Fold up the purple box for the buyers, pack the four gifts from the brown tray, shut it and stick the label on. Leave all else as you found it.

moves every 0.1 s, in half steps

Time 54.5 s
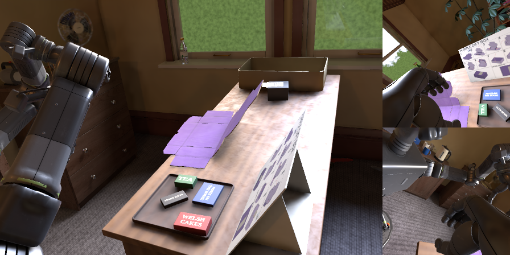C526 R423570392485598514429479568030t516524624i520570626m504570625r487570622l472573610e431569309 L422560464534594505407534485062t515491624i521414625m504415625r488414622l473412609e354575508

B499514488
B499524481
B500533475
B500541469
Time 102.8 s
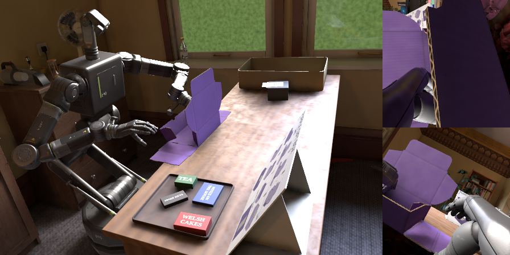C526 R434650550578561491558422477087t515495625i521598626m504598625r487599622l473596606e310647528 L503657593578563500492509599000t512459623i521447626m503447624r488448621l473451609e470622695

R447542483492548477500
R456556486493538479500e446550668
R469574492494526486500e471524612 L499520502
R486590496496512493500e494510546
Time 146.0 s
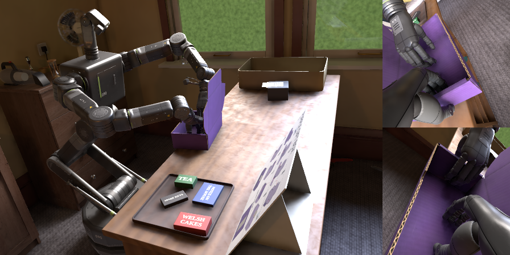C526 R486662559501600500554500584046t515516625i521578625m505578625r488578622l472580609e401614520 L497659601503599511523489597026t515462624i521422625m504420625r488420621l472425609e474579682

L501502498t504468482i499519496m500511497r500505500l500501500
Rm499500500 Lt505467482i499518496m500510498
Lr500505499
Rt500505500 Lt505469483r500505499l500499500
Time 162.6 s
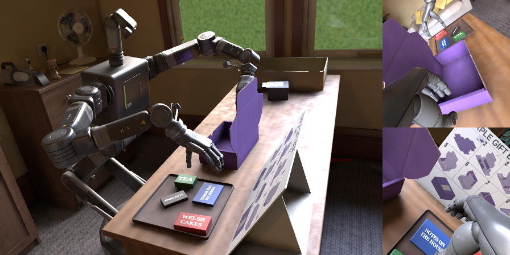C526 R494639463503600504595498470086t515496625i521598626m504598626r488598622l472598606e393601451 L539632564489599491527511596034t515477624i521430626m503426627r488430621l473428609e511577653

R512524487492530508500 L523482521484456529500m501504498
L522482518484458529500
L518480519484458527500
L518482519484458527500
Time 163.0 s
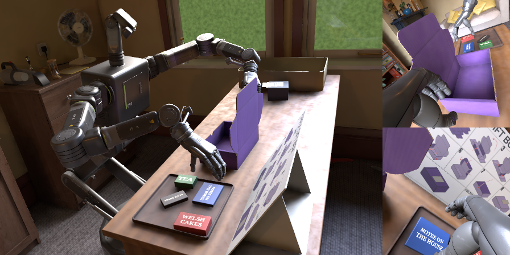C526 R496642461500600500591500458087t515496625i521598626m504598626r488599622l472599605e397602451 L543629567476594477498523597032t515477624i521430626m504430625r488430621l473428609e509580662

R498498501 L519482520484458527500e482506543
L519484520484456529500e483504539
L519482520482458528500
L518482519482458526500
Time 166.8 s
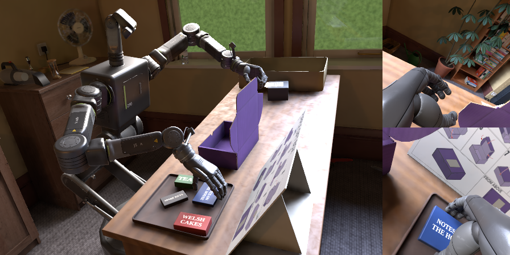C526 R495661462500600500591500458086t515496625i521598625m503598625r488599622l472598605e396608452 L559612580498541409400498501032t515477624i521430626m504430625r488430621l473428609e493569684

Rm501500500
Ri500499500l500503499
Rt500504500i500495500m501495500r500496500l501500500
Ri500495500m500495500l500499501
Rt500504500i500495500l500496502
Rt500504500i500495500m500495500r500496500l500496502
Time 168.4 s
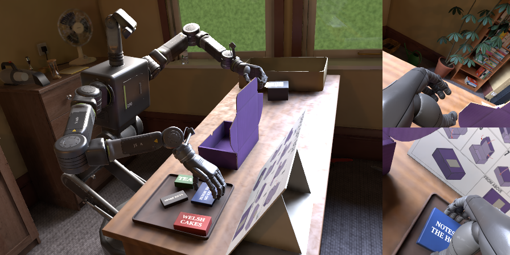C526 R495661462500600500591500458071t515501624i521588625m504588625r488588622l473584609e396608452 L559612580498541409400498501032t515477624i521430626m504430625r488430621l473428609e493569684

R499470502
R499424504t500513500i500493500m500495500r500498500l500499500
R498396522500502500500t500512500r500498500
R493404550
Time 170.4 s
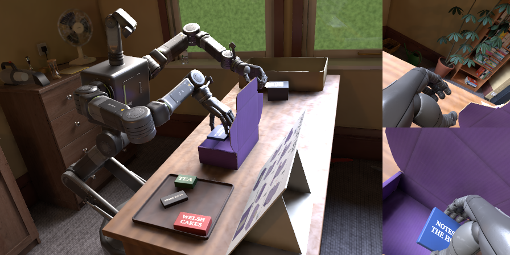C526 R515637524500600500587500450069t515502625i521587625m504587625r488588622l472583609e445600475 L559612580498541409400498501032t515477624i521430626m504430625r488430621l473428609e493569685

hold
R497498497t498512500
hold
hold
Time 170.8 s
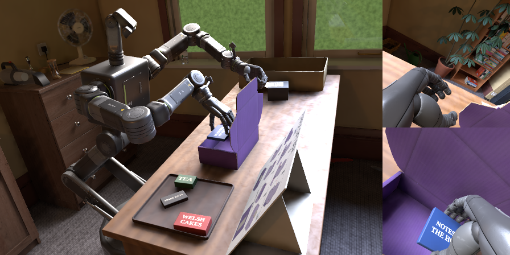C526 R515637524500600500587500450069t514502624i521587625m504587625r488588622l472583609e444600474 L559612580498541409400498501032t515477624i521430626m504430625r488430621l473428609e493569685

hold
R498502499
R503526497
R505554495500498500500t501512500
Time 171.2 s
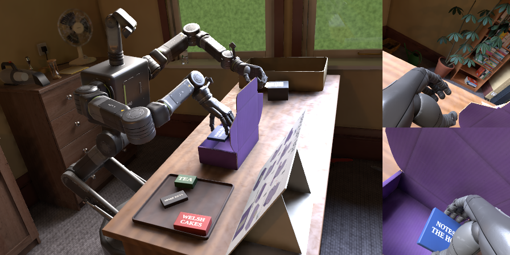C526 R515639524500600500587500450069t514502624i521587625m504587625r488588622l472583609e444602474 L559612580498541409400498501032t515477624i521430626m504430625r488430621l473428609e493569685

R506570493
R506572493501498498500
R504572495501498498500e494532500
R501568496
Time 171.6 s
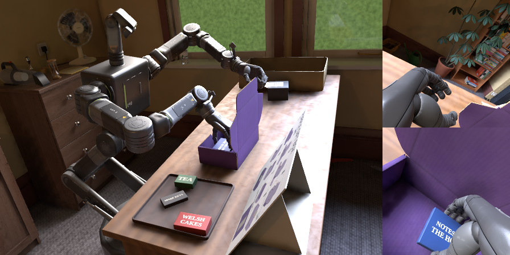C526 R517652523500600500587500451069t515502624i521587625m504587625r488588622l472583609e443609474 L559612580498541409400498501032t515477624i521430626m504430625r488430621l473428609e493569685

R499550498
R496532499
R498512499
R498504499
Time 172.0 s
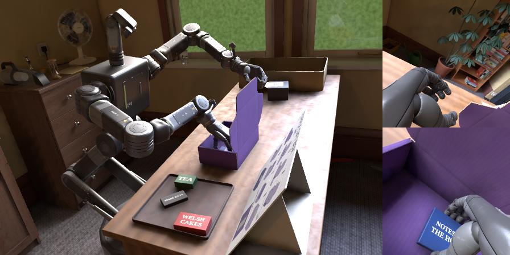C526 R517662523500600500588500452069t515502624i521587625m504587625r488588622l472583609e442613475 L559612580498541409400498501032t515477624i521430626m504430625r488430621l473428609e493569685

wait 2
Rt500510500i500495500m500497499
Rt500503500i500498500m500499500r500499500
Rt500499500i500501500m500501500r500501500
Rt500499500i500502500r500502500l500502500
Rt500499500i500502500m500503500r500503500l500503500
Rt500498500i500503500m500503500r500503500
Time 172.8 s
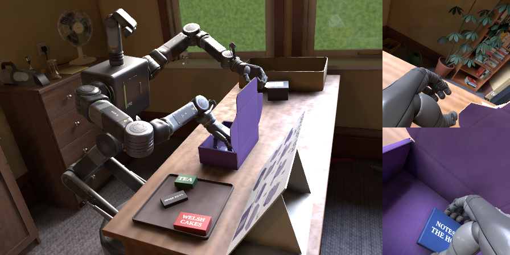C526 R517662523500600500588500452073t515500624i521588625m504588625r487590622l472585609e442613475 L559612580498541409400498501032t515477624i521430626m504430625r488430621l473428609e493569685

Rt500495500i500507500m500508500r500506500l501504500
Rt500496500i500507500m500509501l501507499
Rt500500501m500509501l500507498
Rm500507501l499506498
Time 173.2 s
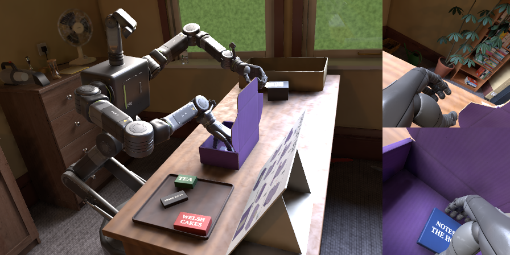C526 R517662523500600500588500452083t515496624i521595625m504594625r487595622l473592608e442613475 L559612580498541409400498501032t515477624i521430626m504430625r488430621l473428609e493569685

R496492499m500506500
R494446500t500501500l499504498
R489396503i500499500m500501500l500502499e508446494
R483370502m500497500
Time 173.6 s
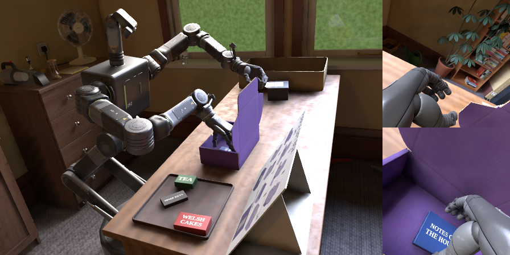C526 R516652523500600500587500452084t515498625i521596625m504600625r487595622l472594607e443608474 L560612580498541409400498501032t515477624i521430626m504430625r488430621l473428609e493569685

R474380489500496500500m500496500
R456418457498476501500
R440456423494454498500
R427486397494442498500e362494412
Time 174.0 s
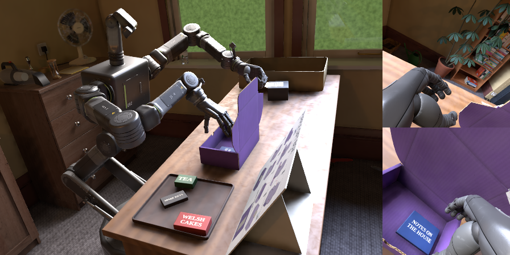C526 R509635515501600498594499466082t515498625i521595625m504596625r487595622l473594607e433600465 L559612580498541409400498501032t515477624i521430626m504430625r488430621l473428609e493569685

R422494390494440498500e342496419
R427496389494440498500
R440498386494440498500
R473500379494440498500
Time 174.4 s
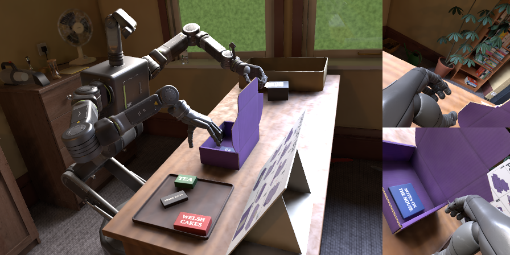C526 R496634496503600495600497503082t515498625i521595625m504596625r487595622l473594607e402600452 L559612580498541409400498501032t515477624i521430626m504430625r488430621l473428609e493569685

R504500372492440498500
R519502370492440498500
R515502371492438498500
R490508377493438496500
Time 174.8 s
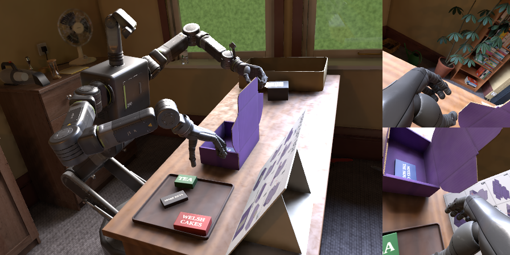C526 R497635466507599493588497548082t515498625i521595625m504596625r487595622l473594607e397601451 L559612580498541409400498501032t515477624i521430626m504430625r488430621l473428609e493569684

R464516380493438496500
R444520381493438496500e510504501
R439522384492440498500e526498503
R441520389492444498500e542494507
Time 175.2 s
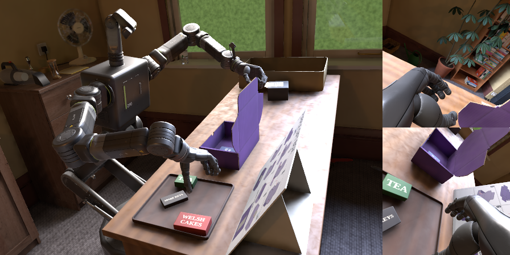C526 R488639441513599493560498580082t515498625i521595625m504596625r487595622l473594607e400602452 L559612580498541409400498501032t515477624i521430626m504430625r488430621l473428609e493569685

R446518400492448498500
R458512426494460498500
R478506465496480501500
R494500492
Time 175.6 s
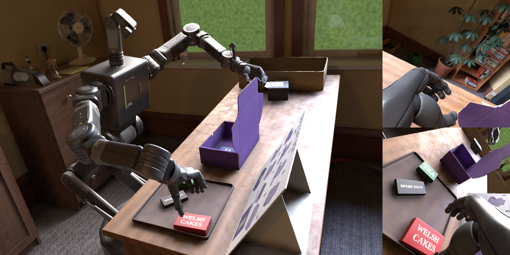C526 R480642426517598495537499593082t515498625i521595625m504596625r487595622l473594607e409601454 L559612580498541409400498501032t515477624i521430626m504430625r488430621l473428609e493569685

hold
hold
hold
hold
hold
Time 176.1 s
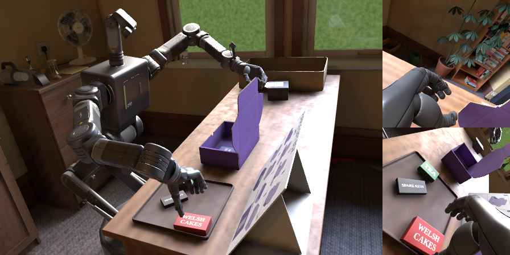C526 R480642426516598494536500593082t515498625i521595625m504596625r487595622l473594607e409601454 L559612580498541409400498501032t515477624i521430626m504430625r488430621l473428609e493569685

R499498504
hold
hold
hold
R495526495t500504500i500497500m500496500r500497500l500499500
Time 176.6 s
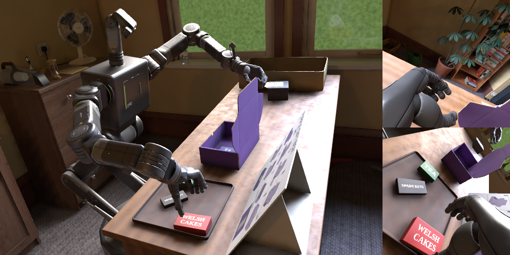C526 R480642426516599493536500593082t515498625i521595625m504596625r487595622l473594607e409601454 L559612580498541409400498501032t515477624i521430626m504430625r488430621l473428609e493569685

R494556490t500509501i500494501m500497500
R494574492t500501500i500497500m500498500r500498500
R497568497t500503500i500497500m500498500r500499500
R496550499t501514500i500492500m500495500
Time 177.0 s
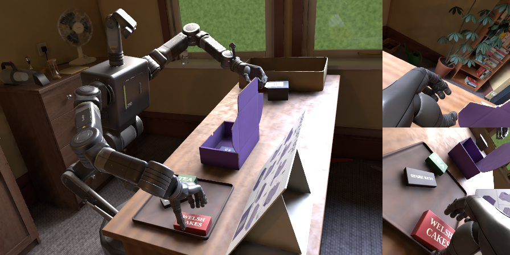C526 R479655425516599494537500593074t515502625i521590625m504593625r488593622l474590609e410606455 L559612580498541409400498501032t515477624i521430626m504430625r488430621l473428609e493569685

R498530501t500501500i500499500m500499500
Rt500496499i500503500
hold
hold
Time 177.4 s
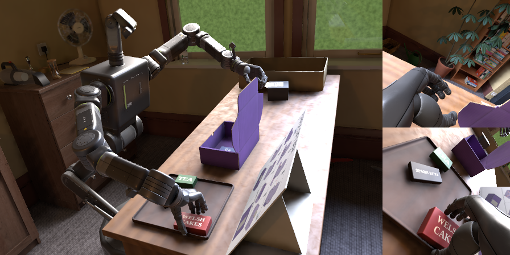C526 R479659425516599493537500593072t515503624i521590626m504591625r488592622l474590609e410608455 L559612580498541409400498501032t515477624i521430626m504430625r488430621l473428609e493569685

hold
R498498501
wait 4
Rt500507500i500496500m500495500r500495500l499496500
Rl499496500
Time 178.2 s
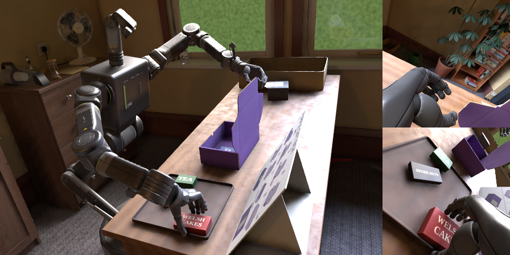C526 R479659425516598493536500593073t515503624i521591626m504591625r488592622l473589609e410608455 L559612580498541409400498501032t515477624i521430626m504430625r488430621l473428609e493569685

Ri500496500m500495500r500495500l499497500
Rt500506500i500496500m500495500r500495500l499501499
Rt500505500i500495500m500495500r500495500l499503498
Rt500505500m500495500r500495500l499505498
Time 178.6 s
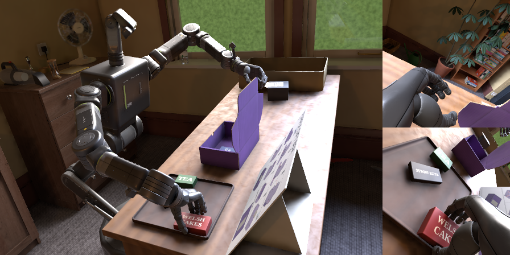C526 R479659425516599493536500593058t515511624i521585625m504584625r488585622l473582611e410608455 L559612580498541409400498501032t515477624i521430626m504430625r488430621l473428609e493569685

Rt500504500i500495500m500495500r500495500l499508498
Rt500499500i500495500m500501500r500495500
Ri500495500m500501500r500499500
Rt500504500i500499500m500499500
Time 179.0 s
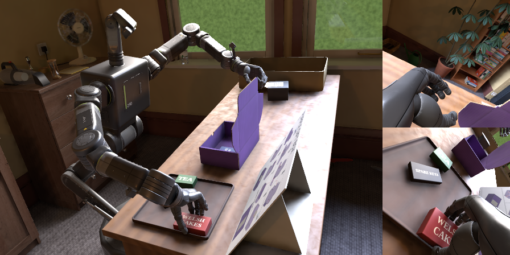C526 R479659425516598493536500593056t515510624i521581626m504583625r488581622l472590609e410608455 L559612580498541409400498501032t515477624i521430626m504430625r488430621l473428609e493569685

Rt500511500i500498500m500497500r500499500
Rt500515499i500496499m500496499
R498474506t500512499
R501430513t500512498i500493499m500495499
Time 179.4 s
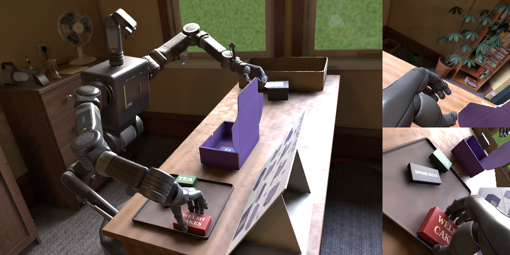C526 R479656425516599493536500593052t515514624i521582625m504582625r487581622l472590609e410608455 L559612580498541409400498501032t515477624i521430626m504430625r488430621l473428609e493569685

R509410536t500511499e474466489
R520428570500502500500
R528458601500504500500i500494500r500498499
R534474617500506500500
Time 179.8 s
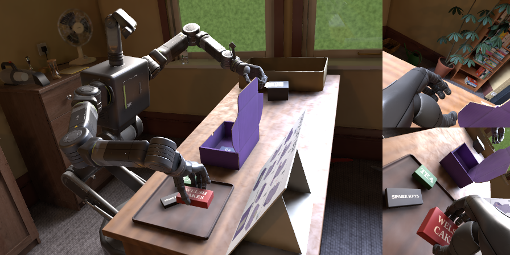C526 R484644440516598493538501592052t515514624i521581625m504581625r487581622l472590609e403604452 L559612580498541409400498501032t515477624i521430626m504430625r488430621l473428609e493569685

R536480624502506499500
R538482627502506499500e496500499
R538482627e510494501
R536482624500504500500
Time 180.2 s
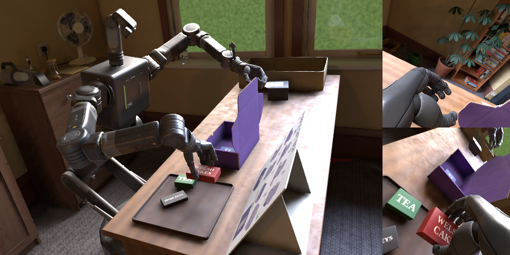C526 R491641465515599492541501591052t515514624i521581625m504581625r487581621l472590609e401604452 L559612580498541409400498501032t515477624i521430626m504430625r488430621l473428609e493569685

R538484627500506500500
R538482627501506498500
R536480624502506499500
R535480622e556494515
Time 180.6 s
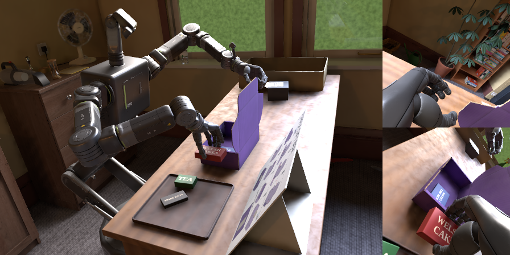C526 R499637491515599492545500589052t515514624i521581625m504581625r487581621l472590609e409604454 L559612580498541409400498501032t515477624i521430626m504430625r488430621l473428609e493569685

R536482624501504498500e565490520
R539484623501506498500e570490525
R544492620e578494534
R554502612500502500500
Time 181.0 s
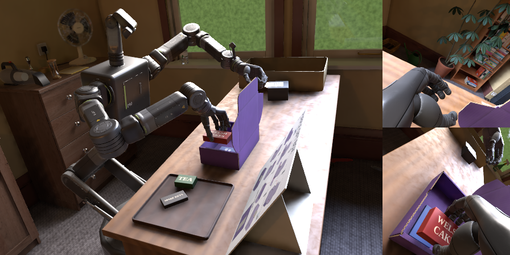C526 R508636516515599492548500588052t515514624i521581625m504581625r487581621l472590609e423602459 L559612580498541409400498501032t515477624i521430626m504430625r488430621l473428609e493569685

R548510584500502500500
R526506540t499511499m500497500r500498500
R504500507
hold
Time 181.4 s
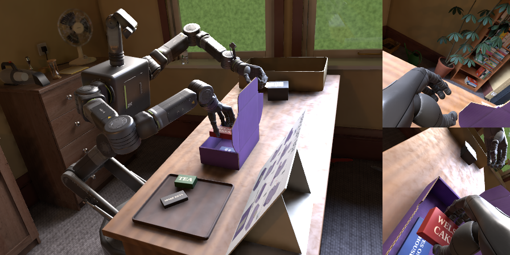C526 R513637524515599491549500587052t515514624i521581625m504581625r487581621l472590609e433603465 L559612580498541409400498501032t515477624i521430626m504430625r488430621l473428609e493569685

hold
hold
hold
R499498498
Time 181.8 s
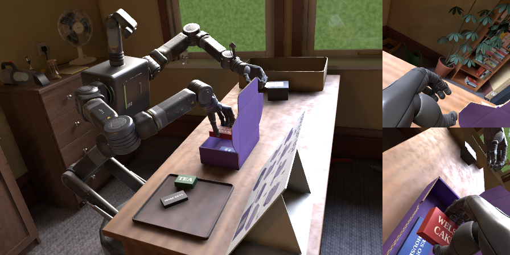C526 R513637524515599491549500587052t515514624i521581625m504581625r487581621l472590609e432603465 L559612580498541409400498501032t515477624i521430626m504430625r488430621l473428609e493569685

hold
R499496498
hold
hold
R504530495
